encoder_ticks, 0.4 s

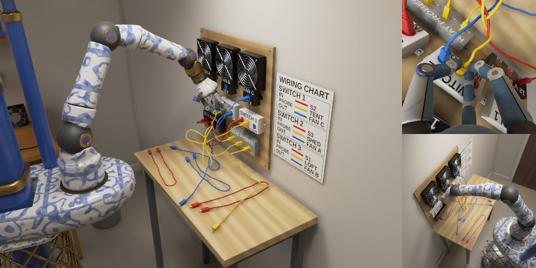R joints -41 27 -22 93 -13 40 -75, 611 162 210, 46 -15 -88, -23 93 -28, 4, tips 0 -20 145, 6 2 147, -3 2 147. Torso joints 508. Base. Camera 179 -1123 771, 23 87 -44, 96 -28 -4
1582,2358,1797,3110,1895,2500,1191,4,0,-20,145,6,2,147,-3,2,147,508,0,0,2048

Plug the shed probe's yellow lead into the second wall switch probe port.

1583,2361,1798,3107,1896,2500,1190,21,0,-42,142,7,4,147,-8,5,146,508,0,0,2048
